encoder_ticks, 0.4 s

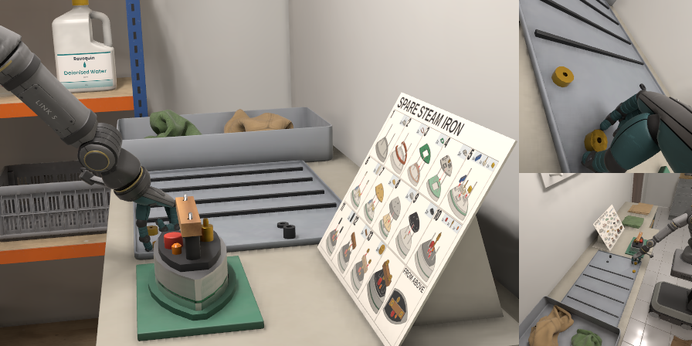R joints -26 21 -1 119 44 5 -48, 465 214 17, 0 0 -100, 86 50 0, 21, tips 13 16 105, 13 62 105, 5 37 63. Torso joints 465. Base. Camera 453 -1154 467, 14 96 -24, 99 -15 -4
1756,2284,2038,3397,2545,2105,1506,21,13,16,105,13,62,105,5,37,63,465,0,0,2048

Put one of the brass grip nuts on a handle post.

1756,2284,2038,3397,2545,2105,1507,10,13,24,105,13,55,105,5,37,63,465,0,0,2048
